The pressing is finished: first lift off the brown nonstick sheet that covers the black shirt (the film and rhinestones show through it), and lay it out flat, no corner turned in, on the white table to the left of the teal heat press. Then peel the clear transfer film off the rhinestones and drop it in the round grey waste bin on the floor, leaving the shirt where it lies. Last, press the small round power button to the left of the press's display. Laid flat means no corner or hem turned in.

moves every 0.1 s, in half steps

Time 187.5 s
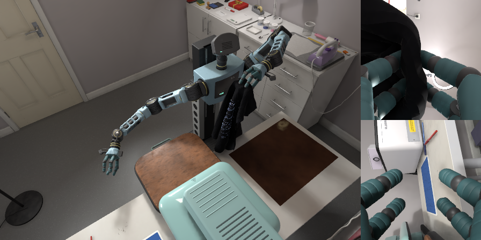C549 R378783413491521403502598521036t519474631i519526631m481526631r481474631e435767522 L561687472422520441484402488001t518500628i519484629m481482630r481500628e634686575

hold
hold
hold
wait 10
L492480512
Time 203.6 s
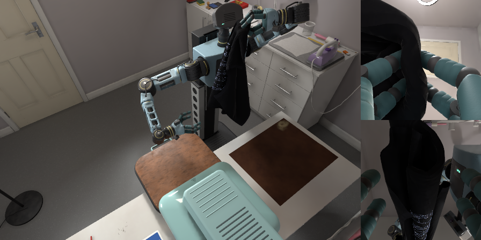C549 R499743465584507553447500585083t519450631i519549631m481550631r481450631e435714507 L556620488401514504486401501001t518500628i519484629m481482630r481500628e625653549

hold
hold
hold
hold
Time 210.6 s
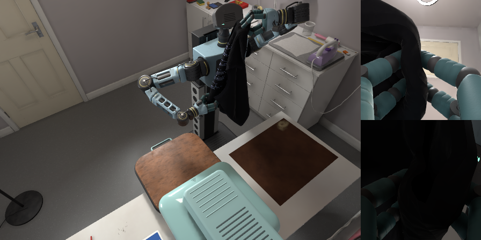C549 R531728490584490553446500584016t519487631i519519631m481523632r481481631e433716515 L556620488401514504486401501001t518500628i519484629m481482630r481500628e624654548

Rt500506500i500494500m500494500r500506500
Rt500506500i500494500m500494500r500506500
Rt500506500i500494500m500494500r500506500
Rt500506500i500494500m500494500r500506500
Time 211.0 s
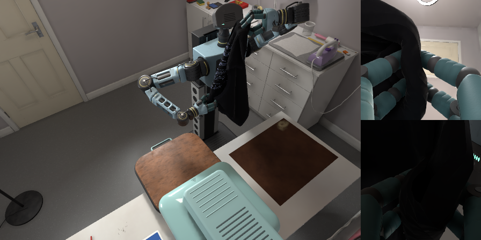C549 R531728490584490553446500584004t519493632i519513632m481517632r481487631e433716515 L556620488401514504486401501001t518500628i519484629m481482630r481500628e624654548

Rt500507499i500493499m500494499r500506499
Ri500492499m500494500r500506500
Rt500503499i500496499m500494500r500505500
Ri500496498m500494500r500505500
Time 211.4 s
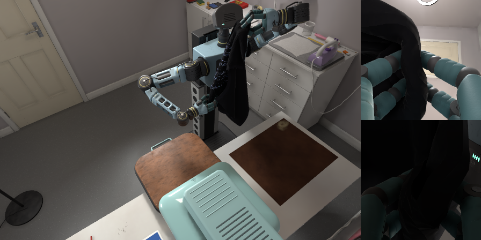C549 R531728490584490553446500584002t518495633i519513633m481512632r481492631e433716515 L556620488401514504486401501001t518500628i519484629m481482630r481500628e624654548

Rt500503498m500493499r500507499
Rm500491499r500508499
Rt500506498i500491497m500492497r500507497
Rt500515493i500478490m500479489r500520489
Rt500523487i500467481m500468479r500531478
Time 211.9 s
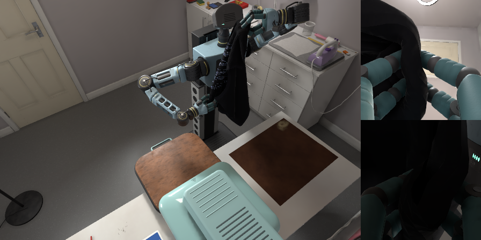C549 R531728490584490553446500584001t518495632i519513632m481510633r481493633e433716515 L556620488401514504486401501001t518500628i519484629m481482630r481500628e624654548

Rt500526483i500462475m500463474r500536473
hold
Rr500535474
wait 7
R486494494496502504500 L500500502500498500500
R472490483494506506500 L496500498
R459488473490510510500 L494500496500494500500
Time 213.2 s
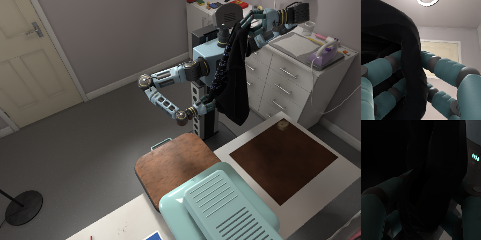C549 R529727489585492552447500585001t518496632i519513632m481510632r481494632e433716517 L555620487401515504485401500001t518500628i519484629m481482630r481500628e624654548

R451486469488510512500 L492502494500494500500
R445484465486512514500e499502530 L492504492500492500500
R439482461486512516500e499504528 L492506490500492500500
R435480456486514516500 L490508488500490500500
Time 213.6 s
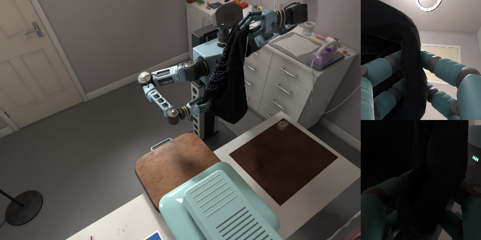C549 R520725483588503547453503588001t518496632i519513632m481510632r481494632e433716523 L554621485401515500485401500001t518500628i519484629m481482630r481500628e624653549

R429478454484516518500 L488510490500490500500
R423476452482516520500 L486512490500490500500
R419476450479518522500e500496512 L484514490500488500500
R415474448479518522500e500498504 L484518490500488500500
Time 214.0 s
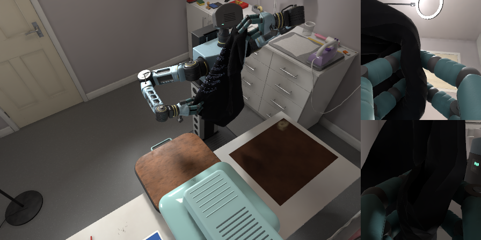C549 R507722474591517537461507592001t518496632i519513632m481510632r481494632e432715526 L551623482401515494485401499001t518500628i519484629m481482630r481500628e625653550

R413472446477520521500 L482522488500488500500e504492512
R411470446477520523500 L480526490500488498500e502492512
R409468446475522525500 L478528489500486498500
R405468448475522525500 L476532491500486498500
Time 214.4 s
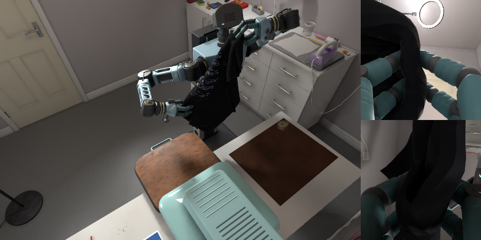C549 R492718464591534523471515594001t518496632i519512632m481510632r481494632e432714526 L548627480402515487485401497001t518500628i519484629m481482630r481500628e626652552

R405466448473522527500 L476534493500486500500
R405466450473522527500 L474538495500486500500
R405464452471524529500e498484484 L472542497500484498500
R405464454471524529500e498486484 L470544499500484498500
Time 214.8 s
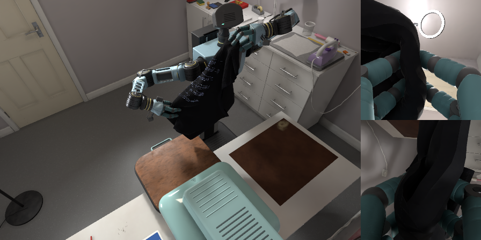C549 R476713454586550505480526595001t518496632i519512632m481510632r481494632e432711524 L543634478404516479485401496001t518500628i519484629m481482630r481500628e629652554

R405464456471526529500e498486482 L468548501500484498500
R407464460471526529500e500486486 L466550503500486498500e504494512
R409462464471524529500 L464552505500486498500
R411464468471524529500 L464556509500486498500
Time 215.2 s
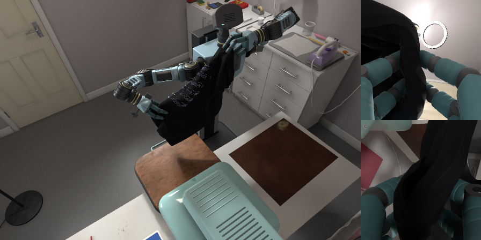C549 R459707446576563484488538592001t518495632i519512632m481510632r481494632e432708522 L537642477406517470484401494001t518500628i519484629m481482630r481500628e630651556

R413464472473524529500 L462558511500484500500
R417466476473524529500 L462558513500484500500
R420466478471524529500 L460560515500486498500
R424468482471524527500 L460560517500486498500
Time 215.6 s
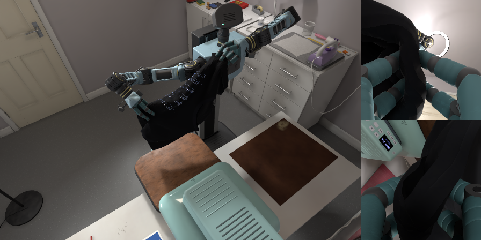C549 R445702441561570464493550586001t518495632i519512632m481510632r481494632e432705522 L531653478409517462485401493001t518500628i519484629m481482630r481500628e631651557

R428468484473524527500e498494508 L460560517500486498500
R432470488475522527500e498496510 L460560519500486498500
R436470493475522525500e498498514 L462560519500488498500
R440472497475520523500e500500518 L462560521500488500500e492500490
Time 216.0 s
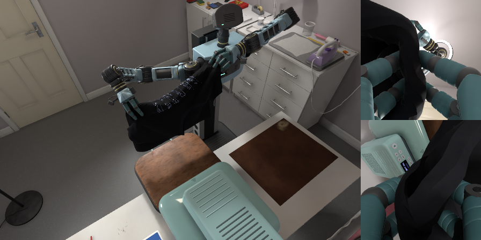C549 R432697438545572447495562579001t518495632i519512632m481510632r481494632e431704523 L524663480413518455484402491001t518500628i519484629m481482630r481500628e629652556

R446474499477520523500e500502520 L464558521500488500500e491508476
R450476501479520524500 L466558521500488498500e489510472
R456476503479518522500 L466554521500490498500e487512470
R460480505482516520500 L468550519500492500500
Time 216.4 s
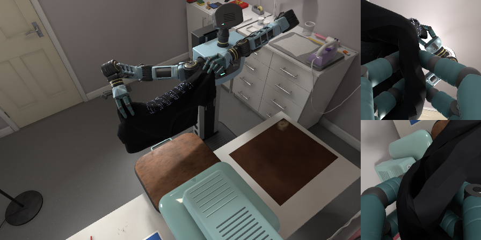C549 R423693437529569434495570571001t518495632i519512632m481510632r481494632e431704527 L517673483416518449484402490001t518500628i519484629m481482630r481500628e628653552

R464482505484514518500 L470546519500492500500
R468484505484514516500 L472544517500492500500
R472484505486514516500 L476540517500492500500
R476486507486512514500 L478536515500494500500
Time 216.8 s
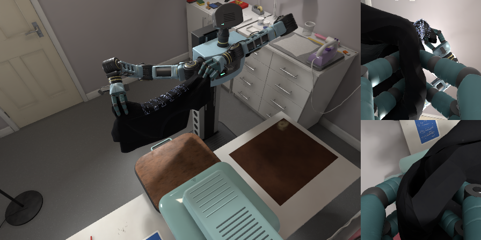C549 R417690437517565426493576565001t518495632i519512632m481510632r481494632e432705530 L512681485418518445485402490001t518500628i519484629m481482630r481500628e626656547

R482488508488510512500 L482530516500494500500
R488492506 L490520510
Ri500463476
L500504504
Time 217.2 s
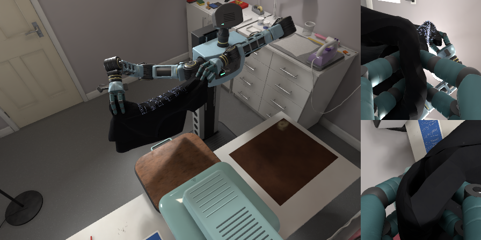C549 R414689438510561422492579561001t518495632i519512632m481510632r481494632e432706532 L510685486420518443485402489001t518500628i519484629m481482630r481500628e624657544

hold
hold
hold
hold
